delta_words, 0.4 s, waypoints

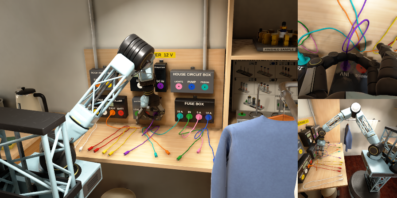R -8 737 1619, 10 98 19, -98 7 19, 0, tips 0 -14 159, 30 94 176, 0 6 161, -30 94 177. Base. Camera 836, -2 35 94, 100 5 0

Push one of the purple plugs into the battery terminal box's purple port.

R right 1 away 6 tipaway 0t500514490i500499501m500478485r500500500
